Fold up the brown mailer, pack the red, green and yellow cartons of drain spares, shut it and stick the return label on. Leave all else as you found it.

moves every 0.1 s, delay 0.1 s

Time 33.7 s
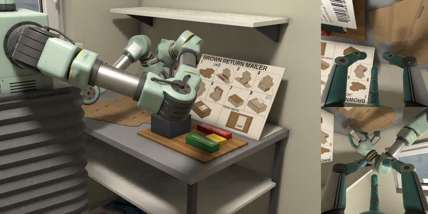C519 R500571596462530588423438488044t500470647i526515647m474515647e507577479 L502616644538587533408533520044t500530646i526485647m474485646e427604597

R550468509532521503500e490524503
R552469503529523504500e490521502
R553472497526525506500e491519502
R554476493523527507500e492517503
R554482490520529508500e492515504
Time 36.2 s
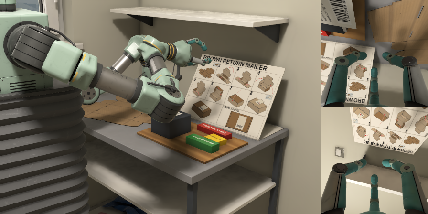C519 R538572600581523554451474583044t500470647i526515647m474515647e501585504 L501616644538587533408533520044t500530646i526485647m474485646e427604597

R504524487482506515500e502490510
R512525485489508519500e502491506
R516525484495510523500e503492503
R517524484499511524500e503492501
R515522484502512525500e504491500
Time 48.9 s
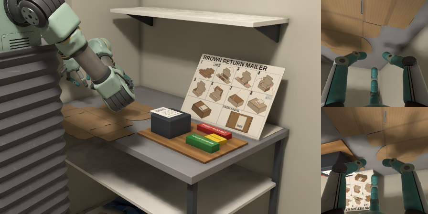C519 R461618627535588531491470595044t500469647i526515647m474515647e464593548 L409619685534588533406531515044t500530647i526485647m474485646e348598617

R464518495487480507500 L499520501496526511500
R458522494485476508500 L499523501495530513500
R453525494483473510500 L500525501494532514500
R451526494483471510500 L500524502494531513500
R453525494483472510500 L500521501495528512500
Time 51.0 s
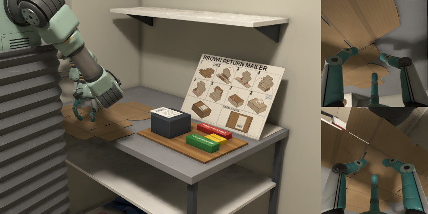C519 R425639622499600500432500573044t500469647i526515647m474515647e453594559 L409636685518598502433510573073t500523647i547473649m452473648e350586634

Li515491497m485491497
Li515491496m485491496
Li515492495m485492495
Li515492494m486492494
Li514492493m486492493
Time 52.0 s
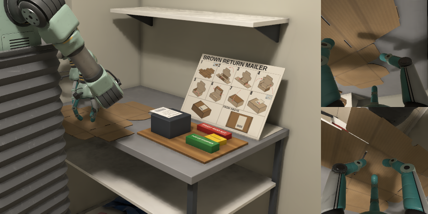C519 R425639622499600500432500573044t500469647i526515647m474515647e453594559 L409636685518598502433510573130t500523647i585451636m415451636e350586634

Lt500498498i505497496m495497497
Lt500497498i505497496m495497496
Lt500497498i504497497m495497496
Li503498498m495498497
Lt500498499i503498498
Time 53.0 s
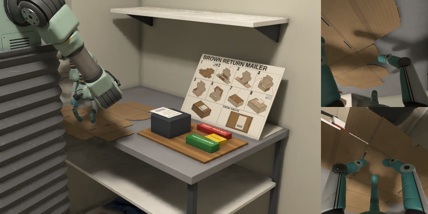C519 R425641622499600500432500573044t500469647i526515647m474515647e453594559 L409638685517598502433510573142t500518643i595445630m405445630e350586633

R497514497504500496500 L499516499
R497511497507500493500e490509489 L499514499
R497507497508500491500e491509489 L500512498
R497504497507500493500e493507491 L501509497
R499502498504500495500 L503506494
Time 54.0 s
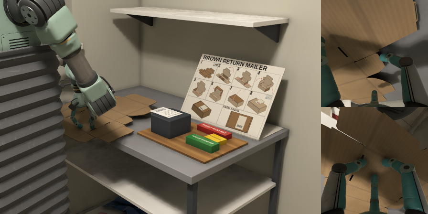C519 R424647621510599510432500573043t500469647i525514646m474515647e448599553 L411645683517598502433510573142t500521644i595445630m405445630e351587632

R501501499498500502500i502503501 L507487492t500491495
R502503500496500505500 L507489493t500489495
R502504501493500508500 L507490493t500490496
R502505501493500508500 L507492492t500493496
R502506500494500507500i502504502 L509492490t500496497
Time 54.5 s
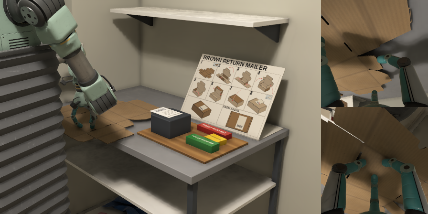C519 R424647622505600504432500573043t500469647i526513646m474515646e449598555 L414641681517598503433510573140t500515641i595445630m405445630e353587631

L511490488t500498497
R501506499498500502500i503505502 L514489485t500500498
L517488481t500501499
L519491478499500499500t500503502
Ri503506502 L520493477498500498500t500505505
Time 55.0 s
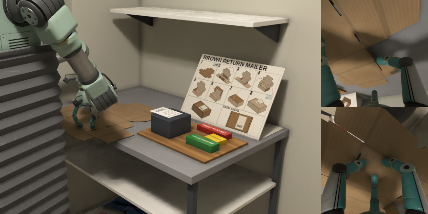C519 R425647622500600500432500573043t500470646i526514646m474515646e450597557 L419637675518598502433510573140t500514638i595445630m405445630e356587629

Rm499500501 L520498477496500497500t500505507
L520503478495501496500t500504507e513501489
Ri503506502 L517508480494501495500t500500505
Ri503507502 L515512483494501495500t500495500
L511513487495500496500t500494497
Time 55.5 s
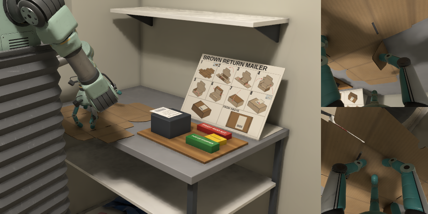C519 R425647622500600500432500573043t500470646i526514646m475515646e450597557 L428637666523597496434518573142t500520647i595445630m405445630e360589624

Rt500500501m498500502 L509513490497500497500t500501498
L506511493498500497500t500507499
Ri503507503 L503508496t500510500
L501505498t500510499
R500506498i503506502m497500501 L500503499t500505499
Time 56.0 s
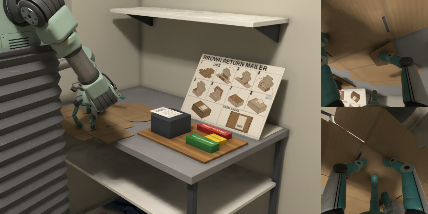C519 R425647622500600500432500573043t500470647i526515647m475515647e450596557 L431642663527596492435524572142t500524644i595445630m405445630e361589623

R500501498 L498499499500500501500t500497497
R500494498 L494492499501500502500t500486495
R500488498 L490481498503500503500t500481493
R499483499 L484469498505499504500t500484494
R499483499t500500499i499497499m501500499 L482464497506499504500
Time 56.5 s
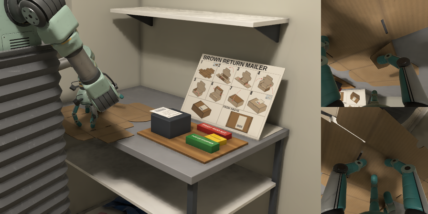C519 R425645622500600500432500573048t500470647i528520648m473515647e450596557 L429640663524597494434521572138t500512638i595445630m405445630e361590622

Ri498495498 L483467497505499504500
L488477497503500504500
R500498499
L498494500
Ri499499500
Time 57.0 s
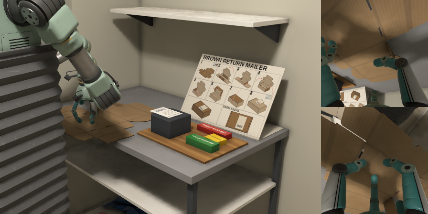C519 R425642622500600500432500573045t500470646i527516647m474515646e452595558 L424630662520598499433514573134t500506635i595445630m405445630e360592620

hold
hold
hold
R509496499502500500500 L491500495502500500500t500512508i472516517m528516517
R520494500504500500500 L481502491504500501500t500524512i466520517m534520517
R536491500506500499500 L466505486507499502500t500522510
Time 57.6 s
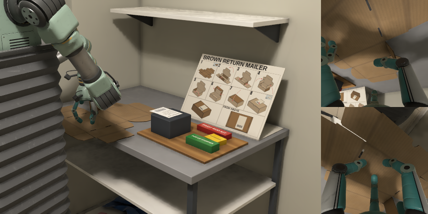C519 R425641622500600500432500573044t500470646i526515647m474515646e452595558 L424630662519598500433513573129t500508637i591447633m409447633e359592620

R547488500508500498500e524496482 L457506482509499503500i482510504m517510504
R558486500509500498500 L455509478509499503500i488507501m512507501
R562486501510500498500 L458511475507499504500t500525500i489506500m510506500
R562488504509500498500 L467515471503500505500t500518500i490506500m510505500
R557492506507500499500 L476517470500500505500t500505500i490506500m510505500
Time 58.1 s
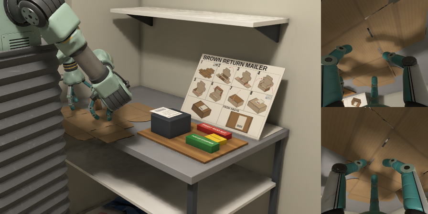C519 R445637623501599511432493573044t500470646i526515647m474515646e463593550 L408633655516598511432503573092t500534647i555468647m445468647e346602610

R546497508 L485515475498500504500t500489499i489506500m510506500e493509479
R535500507 L490511482498500503500i489506500m510506500
R520501505 L495505490t500489500i490506500m510506500
L497502495499500501500t500495500i490506500m510506500
Lt500496500i490506500m510506500
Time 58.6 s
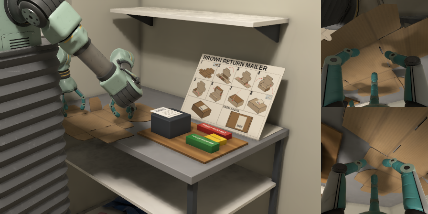C519 R464636626502599517432489572044t500470646i526515647m474515646e470589547 L401639646510599510432500573070t500535646i540477647m459476647e341606602

Lt500498500i490506500m511506500
Lt500497499i498501499m503502499
Lt500489497i489506497m511506497
Lt500499500i499501500m502501500
Lt500494498i490506497m510506497
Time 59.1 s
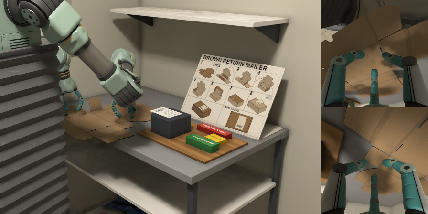C519 R465636626502599517432489572044t500470646i526515647m474515646e470589547 L401639645510599510432500573048t500528646i529483646m471483646e341607601

L499499500t500506502i501500502m500500502
Lm500500501
Li503498502
hold
hold
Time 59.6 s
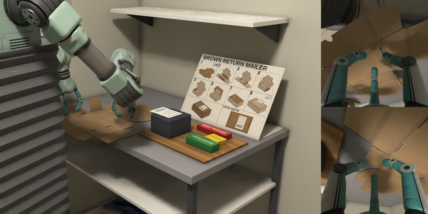C519 R465636626502599517432489572044t500470646i526515647m474515646e470589547 L401639646510599510432500573044t500530647i526485647m475485647e341606601

Rt500507500i512506501m488507501
Ri515508502m486509502
Ri515508502m486509502
Ri515509501m485509501
Ri515509500m485508500
Ri515509499m485508499
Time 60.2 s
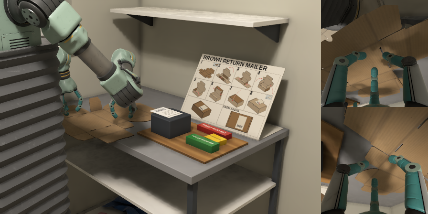C519 R465636626502599517432489572063t500477646i542524649m458524649e470589547 L401639646510599510432500573044t500530647i526485647m474485647e341606601

Ri515509498m485509498
Ri515509497m485509497
Ri515509496m485509496
Ri515508495m485508495
Ri514508493m486508493
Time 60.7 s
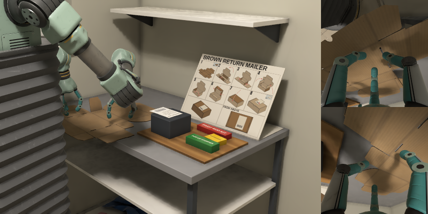C519 R465636626502599517432489572098t500477646i565537646m436537646e470589547 L401639646510599510432500573044t500530647i526485647m474485647e341606601

Ri514508493m486508493
Ri513508492m487507492
Ri510506494m491505495
R499500497500501499500i508505495m493504496 L501501500499501501500
R500504494500502499500i506503496m495503497 L503506499497502504500
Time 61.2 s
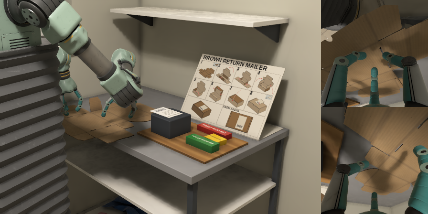C519 R465636626502599517432489572128t500477646i584549637m416548637e470589547 L401639646510599510432500573044t500530647i526485647m474485647e341606601

R501508490500503500500t500502500i505503497m496503498 L506511499495503506500
R502511489500504500500t500503499i505503497m496503497 L507513498493504507500
R502512489500504500500t500503498i504502497m496503497 L506512498495504506500
R501513492t500502498i503502497m495503496 L504509497498503502500
R500512495t500502498 L501507497502502497500
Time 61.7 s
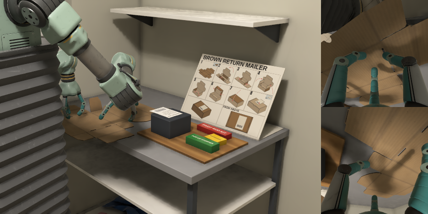C519 R465640623503599517435489575139t500480645i593554631m409553633e470591543 L403644645503600503435500576044t500530647i526485647m474485647e346605604

R498513497500501500500 L498506498506501493500
R497511499 L497505498507500492500
R496508502 L497503498505500493500
R495504505 L498502499503500496500
R492501509
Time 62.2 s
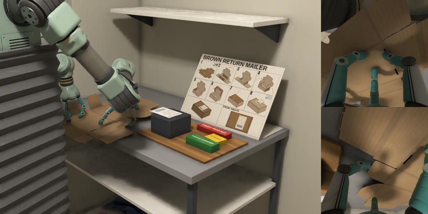C519 R465645622504599517436490576142t500482643i595555629m406555630e468592542 L403647644510599508436500577044t500530647i526485646m474485646e340606604

R491497511t500501499
R491493511t500504497e492501512 Li501500501m499499500
R491489509t500506496
R491487508t500509496 L499502499t500498499
R492487507t500511495 L500502499498500502500
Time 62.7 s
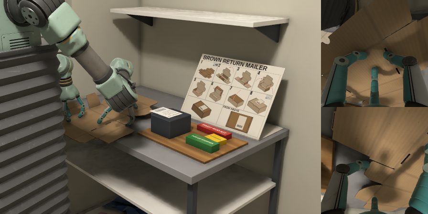C519 R463645625504599516436490576142t500478644i595555629m406555630e466592546 L403647645511599510436500577044t500533647i526487646m474486646e338606604

R493489507t500514494 L501504499495500505500t500496499i502498502m499499501
R493490507t500514493 L502505500493500508500t500495499i504497502
R492492508t500514493 L503506500493500508500t500494498
R490491510t500511494 L502506500494500507500t500493498
R488490513t500505496 L501506499t500492498i505496504
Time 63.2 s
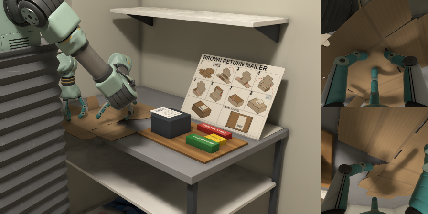C519 R462640628504598517436490576137t500489639i595555629m406555630e466591549 L403647645503600503436500577045t500534648i524487645m474485647e344604605

R485489517t500497500 Lt500494498i500499501m503502499
R484487519t500487504 Lt500491498i494502499m507505498
R482489521501500501500t500483507 Lt500490497i491504497m509507497
R481493522503500502500t500479508 Lt500489497i490505497m510507497
R481499522504499503500t500483507 Lm505504498
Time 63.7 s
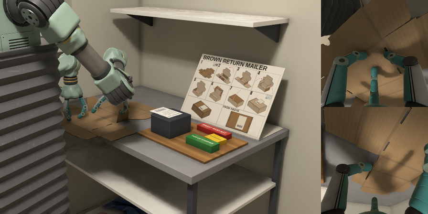C519 R456636635503599517436489576141t500482640i595555629m406555630e463590556 L403647646500600500436500577040t500533647i524486645m479488645e347603606

R481504521506499504500t500494505 Lt500494498i499501500m500500501
R482508519506499505500t500512500 Lt500498500i504498502m496498502
R486511516506500504500t500516498 Lt500500501i506497502m494497502
R489512512505500504500 Lt500500501i507496503m493496503
R492512509504500503500 Lt500501501i507496503m493496503
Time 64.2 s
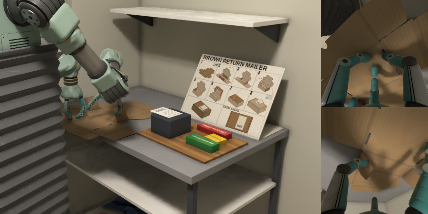C519 R448638644498597524436480574142t500476647i595555629m406555630e458590561 L403647646500600501436499577029t500529645i517490643m483491643e347604606

R494511506 Lm494496503
R496508504 Li507496503
R497505501 Lt500501501m494496503
R498502500
R498498498 L499499496m493496503
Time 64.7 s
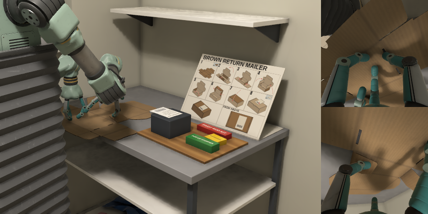C519 R446643647495596527437476574142t500482645i595555629m406555630e456591561 L403647646500600501436499577033t500529646i519489644m482490644e347604606

R499490495499500499500 L499492496t500502500
R498480490497500497500 L499486497m494496502
R497469484495500496500 L500482498i503498501
R495466483495500495500 L500483499t500499500m498498500
R496468484495501496500
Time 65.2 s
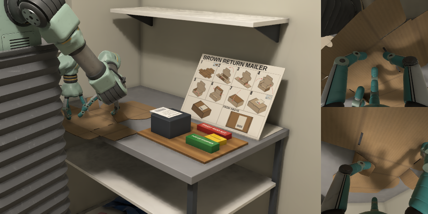C519 R445638644497597524436480574141t500482645i595555629m406555630e457591561 L403644645500600500436500577043t500531646i525486646m475486646e349604604

R497477489496501497500
hold
R499494497
hold
hold
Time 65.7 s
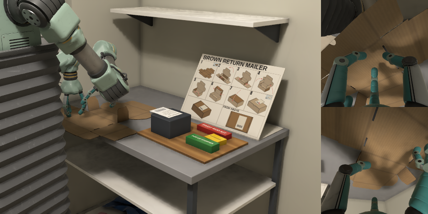C519 R445630640501598520436486576142t500482645i595555629m406555630e458589562 L404642645500600500436500577044t500530646i526485646m474485646e350603604

hold
hold
hold
R497497494500496499500t500488502i469482518m531482517 L503494500499497498500t500496500i496502500m504502500
R493495488500491497500i466480518m534480517e500503495 L509488502497494496500
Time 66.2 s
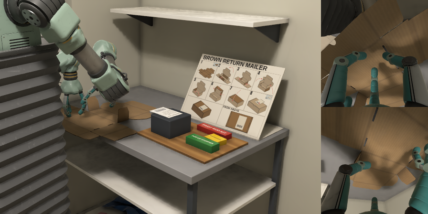C519 R445629640501598519436486576141t500482645i594555630m406555630e459589562 L404642645500600500436500577044t500530646i526485646m474485646e350603604

R488492480500485495500t500490501i470483513e502505490 L517480505495489493500t500496500i496502500m504502500
R484490473500480493500t500468500i483490504m518490504 L523474506494486492500t500496500i496502500m504502500
R480487466499475492500t500471500i488493501m512493501 L525472507494484491500t500496500i496502500m504502500
R478486461499472490500t500478499i489493500m511494500 L524474506494485492500t500496500i496502500m504502500e521487509
R479486462499472491500t500495499i490494500m510494500 L517480504495489494500t500496500i496502500m504503500e511490512
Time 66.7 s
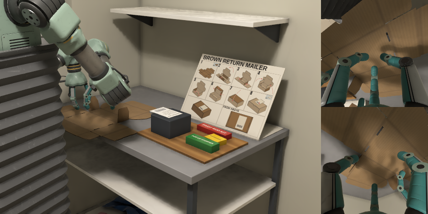C519 R439626630505598520418492557106t500446647i556533647m445532647e460591557 L412633647511599494424512564031t500523646i520488646m480488646e358601604

R481487466499475492500t500505500i490494500m510494500 L510487503497493496500t500496500i496502500m504503500e503494513
R485490474499480493500t500508500i489494500m510494500 L504492501t500496500i496503500m504503500e499497509
R489492481499486495500t500507500i490494500m510494500 Lt500496500i496503500m504502500
R493495489499492497500t500505500i490494500m510494500 Lt500496500i496503500m504502500
Rt500504500i490494500m510494500 Lt500496500i496502500m504502500
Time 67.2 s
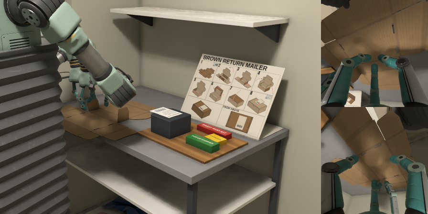C519 R433622618509597522404502528079t500451647i541524647m459524647e465591552 L416629648516598491420518557018t500517646i515492647m485492647e361598607

Rt500511500i490494500m510494500 Lt500496500i496502500m504502500
Rt500512500i489494500m510494500 Lt500496500i496502500m504503500
Rt500512500i495498500m504497500 Lt500496500i496503500m504503500
Rt500506500i495498500m505497500 Lt500496500i496503500m505503500
Rt500506500i498499500 Lt500496500i495503500m505502500
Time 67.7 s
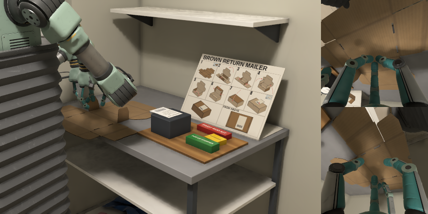C519 R432622617509597521404503527051t500465647i528517647m471516647e465590552 L416629648516598491420518557006t500511646i509495647m491495647e361598607

Rt500503499i495497499m505498499 Lt500496500i495502500m505502500
Rt500508497i489493496m511494496 Lt500495500
Rt500501500i500499500m500501500 Lt500499499i497502498m503502498
Ri503501501m498501501 Lt500496498i493504496m507504496
Rm495503502 Lt500495498i492504496m508505496
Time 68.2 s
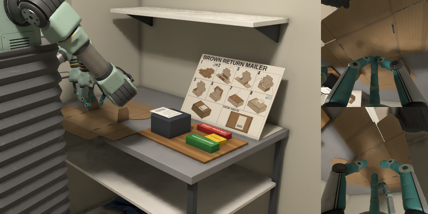C519 R432622617509597521404503527037t500471646i522512645m478513645e465590552 L416629648516598491420518557000t500508647i507496648m493496648e361598607

Lt500495498
hold
Li493504496m507504496
R497499498500498499500 L500499499499501498500
R493501497500494497500e503496505 L503501501497502496500
R487503494499489493500e502495508 L506503503494503493500
R481506491499484489500e499495510 L508505505493505491500m506504496
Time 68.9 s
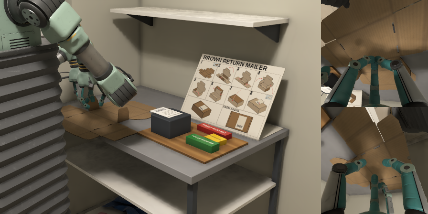C519 R432622617509597521403504524044t500470647i526515647m474515646e465590552 L417630648518598490421520557000t500508647i506497648m494497648e360598607

R475508489499478486500e497494514 L509505505492506489500i494504496
R471510487499474484500e495494517 L509506505492506488500
R468512485498472483500e494492522 L509506505491506488500
R467513485498471482500e492489528 L509506505491506489500
R466515487498471481500e485491529 L509506505492505489500
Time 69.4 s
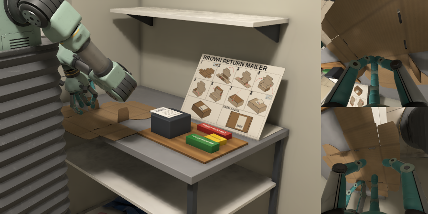C519 R422626613521594525403524494044t500470647i526515647m474515646e464587559 L421633650530592477430538560000t500508647i506497647m494497647e358597613

R464517491499471480500e475500525 L509508504492505490500
R462520496500472480500 L507513503494504491500
R460523501502474480500 L505519502496503494500t500496498
R463524505502477482500 L501523500
R468523506503481485500 L500521500m506503497
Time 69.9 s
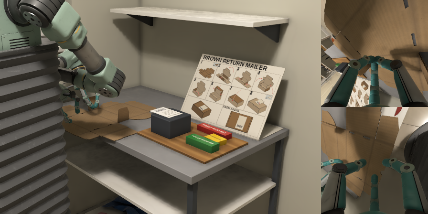C519 R408634610535586536424549457044t500470647i526515647m474515646e453588568 L425637652540584465440554560000t500508647i506497647m494497647e359594617

R477523505502486489500 L499519499
R486525503502491493500 L500517499m505503497
R495526503 L500515498
R502525504e498497504 L500512499
R507519507e503495505 L500509498t500494496i490506493m510506493
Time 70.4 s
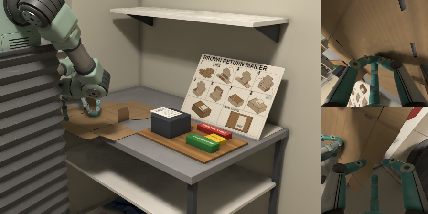C519 R398645613541579546443561445044t500470647i526515647m474515646e442590573 L425646652541584464441555560000t500507646i506497647m494497648e358594617

R511511511e507492506 L500508498t500487492i480513484m520513484
R513501512 Lt500481487i472518474m529519474
R511490510499500501500 Li472519475
R508482506498500502500 Li472519475
R506476504497500503500
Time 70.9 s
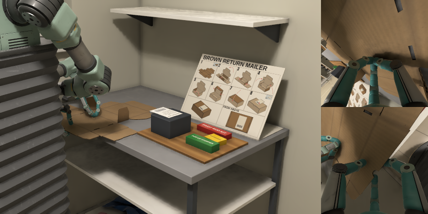C519 R402649617541579546443561445044t500470647i526515647m474516647e444587575 L425647653542584464441555560000t500503644i505495646m495495647e358594618

R506474505496500504500m499498500
R508472508494500506500m499497500 Lm529519475
R512473512493500507500m499496500 L499506496i471519476
R516475515493500507500m499495500 Lt500482489
R519478519495500505500i499497499m499494499
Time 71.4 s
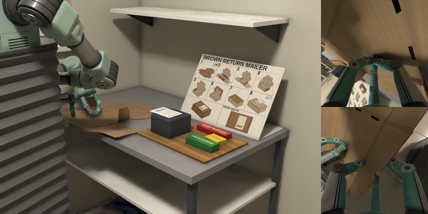C519 R404640619535585540440553440047t500470647i527517647m474519647e451582577 L426647653542583465442555560000t500503643i505494646m495495647e358594618

R521480521497500503500m500493499
R523485522i499496499m500492499 Lt500482488
R524490523502501499500m499492499 Li471520475
R524496523504501496500i498495499m500492499
R523501523506501494500i498495500m500492499
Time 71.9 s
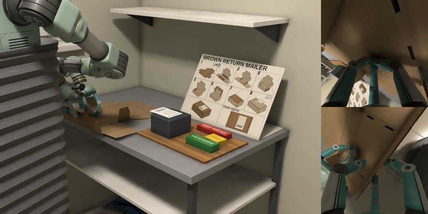C519 R412633627531588536438547438046t500470647i527517646m474517647e458574580 L426647653542583465441555560000t500502644i505494646m494495647e358594618

R521506521507500494500m500492499
R518510517506500494500m500493499
R515513513505500495500
R512513510m501502501
R510512508503500498500m501505501
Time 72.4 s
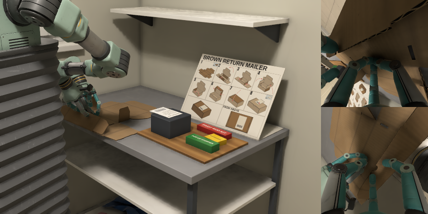C519 R420636635537583542441556442042t500470647i525515646m473509646e459573580 L426647653542584465441555560000t500503644i505494647m494495647e358594618

R508511507m499504501
R508511506i500499501m499505501
R507511505m499506501
Ri500500502m499507502
R506507503m498508503
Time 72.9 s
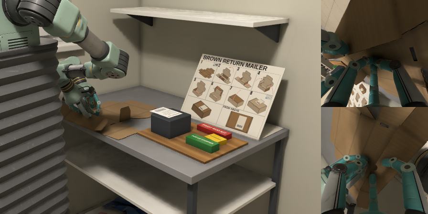C519 R421638636538582544442558443042t500470647i526513645m474510645e459574579 L426647653542584465441555560000t500503644i505494647m494495647e358594618

R505502502i499501503m498509503
R504494500500500500500i499502504m497510503
R501486496499501501500m498511503
R498477491498502503500m498509502
R496472482497505506500
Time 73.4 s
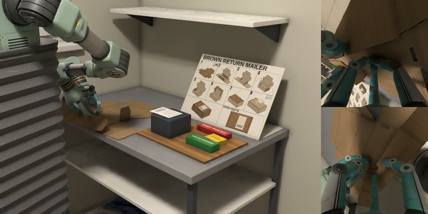C519 R421636636538582543441557442045t500470647i525516647m473517647e460573579 L426647653542584465441555560000t500503644i505494647m494495647e358594618

R494472472496509509500i502499501m501497499e514490499
R494475464495513512500i502499500m501494499e516486500
R494476461495514513500
R495479464495513512500i501499499
R496483471495511509500
